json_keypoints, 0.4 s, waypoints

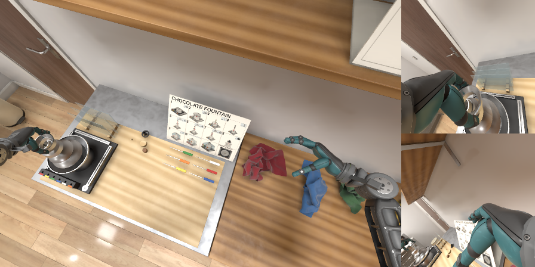R 357 -309 424, -1 94 -34, 100 1 1, 96, tips 15 -12 123, 21 106 124, 4 106 125, -13 107 122. L 438 635 324, -1 2 -100, -93 -36 1, 66, tips 15 -10 125, 24 -99 127, 6 -83 125, -10 -43 56. Base. Head 0 68. Camera 217 0 984, 37 0 -93, 0 -100 0
{"right": {"points": [358.0, -421.6, 465.4, 299.1, -309.6, 423.7, 415.0, -308.1, 425.1], "thumb": [15.0, -12.0, 123.1], "index": [21.1, 105.6, 124.2], "middle": [4.0, 106.3, 125.3], "ring": [-12.5, 106.7, 121.6]}, "left": {"points": [439.6, 633.1, 444.4, 397.9, 619.5, 324.8, 477.7, 650.7, 324.1], "thumb": [15.3, -10.1, 124.5], "index": [23.5, -98.6, 126.5], "middle": [6.5, -83.0, 125.4], "ring": [-9.8, -43.4, 55.9]}, "base": [0.0, 0.0, 0.000], "head": [-0.002, 1.190]}

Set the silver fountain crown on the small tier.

{"right": {"points": [358.3, -421.8, 465.5, 299.3, -309.8, 423.8, 415.3, -308.2, 425.3], "thumb": [14.9, -12.0, 123.1]}, "left": {"points": [446.9, 681.0, 441.3, 414.6, 666.9, 321.2, 478.8, 696.8, 321.3], "thumb": [15.2, -20.2, 124.3], "index": [22.9, -97.6, 126.8], "middle": [5.8, -76.9, 124.4], "ring": [-9.8, -43.5, 55.9]}, "base": [-0.1, -0.2, -0.001], "head": [-0.005, 1.190]}
